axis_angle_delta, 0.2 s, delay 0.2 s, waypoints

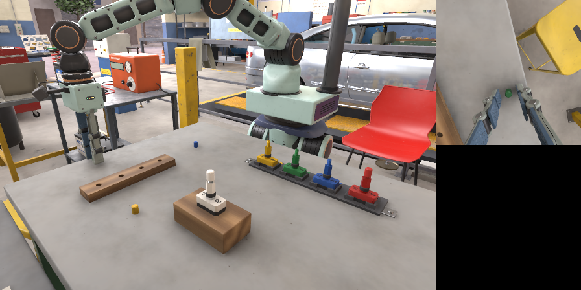R 668 -161 906, 0 0 -100, 0 -100 0, 33. Base. Camera 917 512 1201, -67 -63 -39, -68 73 -1

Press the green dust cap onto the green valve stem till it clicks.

position: 0.0 0.0 0.1; rotation: -0.16 -0.68 -0.71 0.1; gripper: 0.1
base: 0.0 0.0 0.0
